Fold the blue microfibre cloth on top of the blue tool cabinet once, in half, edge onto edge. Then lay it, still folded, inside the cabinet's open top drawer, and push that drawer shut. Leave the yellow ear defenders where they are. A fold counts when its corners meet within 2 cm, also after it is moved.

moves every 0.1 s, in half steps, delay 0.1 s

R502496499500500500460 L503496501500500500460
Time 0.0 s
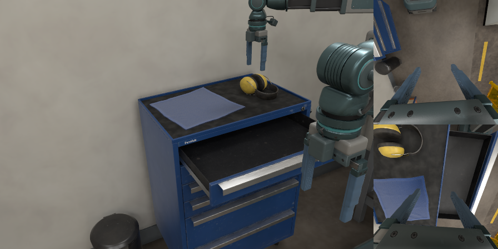C527 R562598556500600500541500409080e586535547 L555598360500600500541500409080e578535370

R489496504503506503460 L496496523501504504460
R469496514505514507460 L483496556505512509460
R452496521508520510500 L473496586508520510500
R443496524509524512466 L469494602509522512460
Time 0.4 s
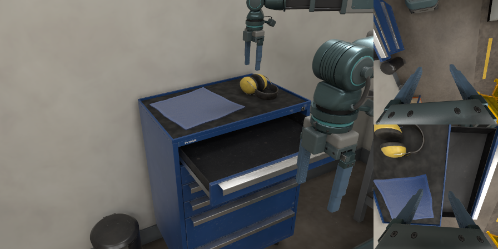C527 R556598558496600504533505406052e582535547 L551598371496600503534504406058e577535377

R438494524509524512500 L465494608510522513500
R438492524510524513500 L465492610510522513500
R438492524510524513500 L467492607508522514500
R438490524510524513500 L467490607508522514500
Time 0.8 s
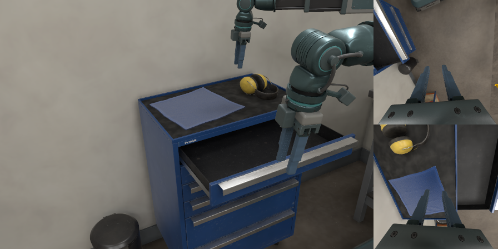C527 R542597563489599512514513402032e573535548 L544598394488599511517513402032e576535394

R438490524508524514500 L466490605508522516500
R438488524508524516500 L464488606507522517500
R438488524508522516500 L466488605506520515500
R436486523507522517500 L464486606506520515500
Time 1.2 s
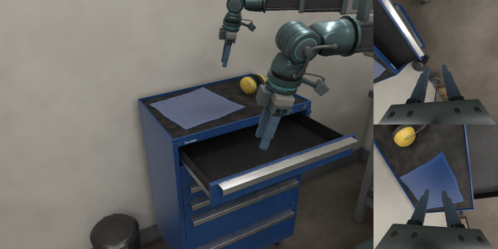C527 R530596568482596520497519402032e567536548 L536596415480596517501518402032e574536405

R436486523506520515500 L463484604507520517500
R437484520506520515500 L463484604505520518500
R437482520507520517500 L463484604505518518500
R436482523505520519500 L463482602505518518500
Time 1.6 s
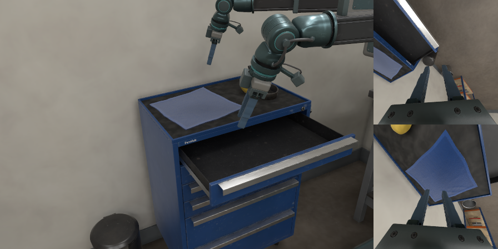C527 R513594574474592528478523405032e554535549 L527594440471592525483520404032e570535426

R436482523505520518500 L461482603505518518500
R435480521505520518500 L461480603505518518500
R435480521505518519500 L461480603505518518500
R435478521505518519500 L463478602503516518500
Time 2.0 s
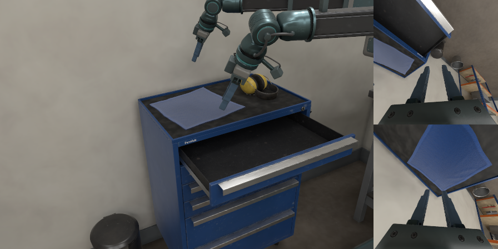C527 R499591579467587536461522410032e544535550 L518591463463587532467520408032e566535441

R435478521505516518500 L463478602503516518500
R434476519503516518500 L461476603503516518500
R434476519504516520500 L460476601503514518500
R434474519504516520500 L462476601504514520500
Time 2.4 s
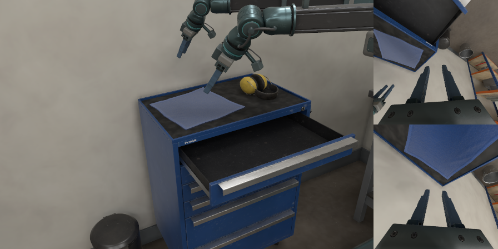C527 R484587584460581542448518417032e534535550 L509587485456582538455516412032e561535457

R433474520504516520500 L462474601504514520500
R433472520504514520500 L460474601503514518500
R433472520504514520500 L458472602501514519500
R433472522504514520500 L459472599502512521500
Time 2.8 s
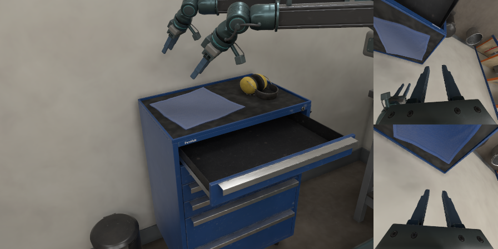C527 R469582588454574549437511424032e522535551 L500582508450574544444510418032e556535474

R433472520504512520500 L461470599502512521500
R434470519504512520500 L460470601502512521500
R442472516503510518500 L464472589502510516500
R451474512501508514500 L470476572501506514500
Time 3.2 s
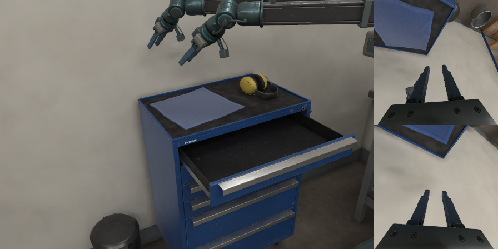C527 R454578593449566555429503430032e511536552 L491578529444567549436503423032e550536490

R468480506500506511500 L483482545502504510500
L496488517
hold
hold
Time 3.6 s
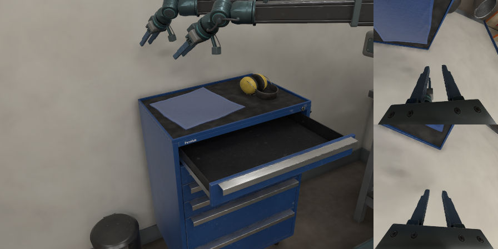C527 R450576594447564556427500432032e508535552 L488576535442564550435500424032e548535494

hold
hold
hold
R502498499 L504500499
R504506499e496514501 L504508499e499514503
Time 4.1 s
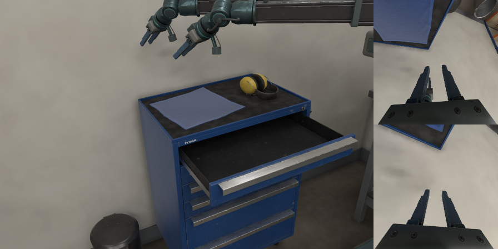C527 R450576594447564556427500432032e508536552 L488576535442564551435501424032e548536494

R504516500e498524501 L504518499e499524503
R504526499e498532501 L504528499e499532503
R502534499e496540501 L504536499e497540503
R502542499e494542502 L502544499e495542504
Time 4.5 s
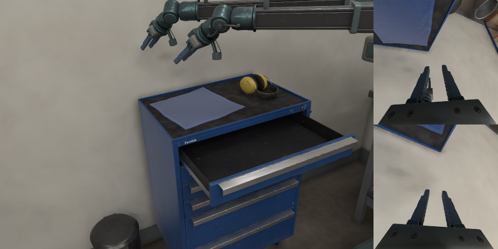C527 R450582594447564556427500432032e508540552 L488582535442564550435501424032e548540494

R504550499e493546505 L502552499e493546505
R504550499e495544504 L502552499e493544505
R504546499e495544504 L504548499e495544504
R504542499e496544501 L504544499501500504500e499544503
